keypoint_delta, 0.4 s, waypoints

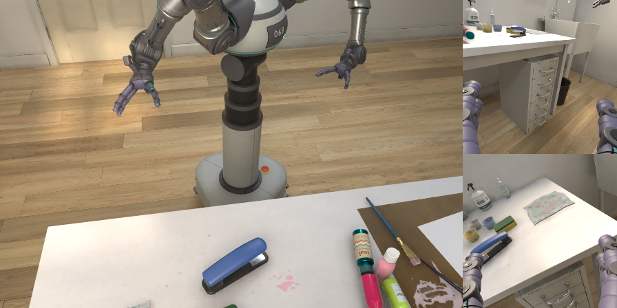R -206 494 679, -2 29 -96, -96 27 11, 83, tips 0 -50 96, 8 49 97, -8 49 97. L 327 646 1037, -59 7 -80, -80 -1 60, 83, tips 0 50 96, 8 -49 97, -8 -49 97. Camera 1455, 0 69 73, 100 -1 0

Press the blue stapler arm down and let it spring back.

R500506501 L500507500
